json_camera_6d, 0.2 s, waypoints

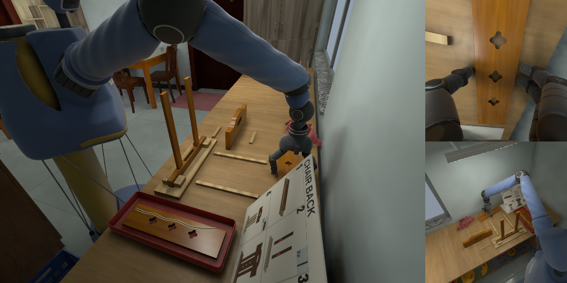R 307 120 814, 7 83 55, 97 7 -22, 97, tips 0 -61 177, 15 59 178, -15 59 178. Base. Camera 587, -6 -83 -55
{"arm": {"position": [0.307, 0.120, 0.814], "rotation": [0.224, -0.550, 0.804, 0.972, 0.069, -0.223], "gripper": 0.097, "thumb": [0.000, -0.061, 0.177], "index": [0.015, 0.059, 0.178], "middle": [-0.015, 0.059, 0.178]}, "base": [0.000, 0.000, 0.000]}

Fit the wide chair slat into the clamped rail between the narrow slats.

{"arm": {"position": [0.307, 0.122, 0.815], "rotation": [0.223, -0.551, 0.804, 0.973, 0.071, -0.221], "gripper": 0.084, "thumb": [0.000, -0.051, 0.177], "index": [0.015, 0.050, 0.178], "middle": [-0.015, 0.050, 0.178]}, "base": [0.000, 0.000, 0.000]}
